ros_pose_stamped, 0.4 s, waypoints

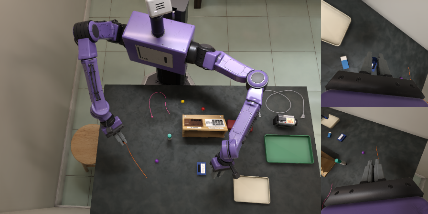R 595 -8 199, 42 56 -71, 81 -58 2, 8. L 599 467 138, 49 -4 -87, 46 -84 30, 18. Base. Camera 748 314 1447, -29 -15 -95, -32 95 -6
right_pose: {position: {x: 0.5949, y: -0.0077, z: 0.1990}, orientation: {x: -0.821, y: -0.426, z: -0.343, w: 0.166}}
right_gripper: {position: 0.0080}
left_pose: {position: {x: 0.5995, y: 0.4667, z: 0.1383}, orientation: {x: 0.929, y: 0.271, z: 0.235, w: 0.092}}
left_gripper: {position: 0.0184}
base: {forward: 0.0000, left: 0.0000, turn_left: 0.000}

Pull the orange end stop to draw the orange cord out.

right_pose: {position: {x: 0.4776, y: -0.0472, z: 0.0775}, orientation: {x: -0.805, y: -0.501, z: -0.274, w: 0.163}}
right_gripper: {position: 0.0052}
left_pose: {position: {x: 0.5915, y: 0.6094, z: 0.0751}, orientation: {x: 0.941, y: 0.142, z: 0.305, w: -0.042}}
left_gripper: {position: 0.0105}
